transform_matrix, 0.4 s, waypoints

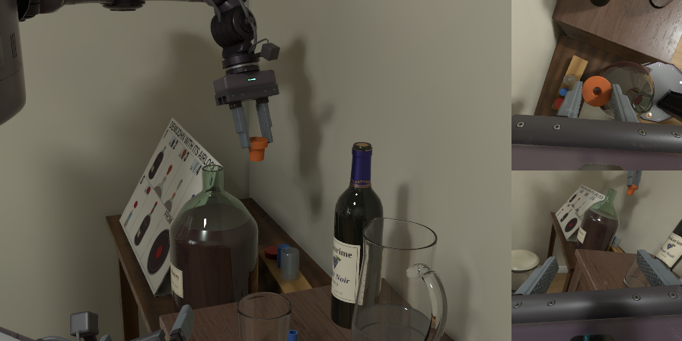R 364 -184 207, 7 100 -7, 91 -3 41, 110. L 492 249 346, 21 -27 -94, -79 -61 0, 39. Base. Camera 538 -971 697, -4 95 -32, 100 4 0
right matrix: -0.409 0.910 0.066 0.364 0.091 -0.031 0.995 -0.184 0.908 0.414 -0.070 0.207; gripper: 0.110
left matrix: 0.571 -0.794 0.208 0.492 -0.747 -0.608 -0.269 0.249 0.340 -0.001 -0.940 0.346; gripper: 0.039
base: 0.000 0.000 0.000

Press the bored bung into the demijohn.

right matrix: -0.410 0.910 0.066 0.364 0.092 -0.031 0.995 -0.184 0.907 0.414 -0.071 0.207
left matrix: 0.759 -0.594 0.268 0.426 -0.559 -0.805 -0.201 0.240 0.335 0.002 -0.942 0.377; gripper: 0.029
